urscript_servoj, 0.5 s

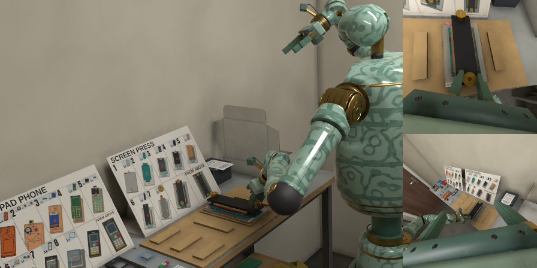R joints 105 39 -50 126 -116 92 24, 368 -36 1407, 47 68 -56, 74 -65 -17, 110. L joints 9 55 -42 133 39 -76 -114, 372 218 926, 56 -18 -81, -30 -95 1, 29. Torso joints 417. Base. Camera -635 1601 1705, 64 -71 -29, -76 -64 -8
servoj([1.8299, 0.6737, -0.8798, 2.1973, -2.0311, 1.6012, 0.4235]) # right
rq_move(0) # right
servoj([0.1505, 0.9644, -0.7316, 2.3216, 0.6760, -1.3287, -1.9840]) # left
rq_move(188) # left
set_torso([0.417])
set_base([0.000, 0.000, 0.0000])

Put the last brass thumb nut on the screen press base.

servoj([1.8301, 0.6728, -0.8805, 2.1967, -2.0318, 1.6012, 0.4237]) # right
servoj([0.1452, 0.9639, -0.7355, 2.3081, 0.6610, -1.3088, -1.9906]) # left
rq_move(202) # left
set_base([0.000, 0.000, -0.0001])
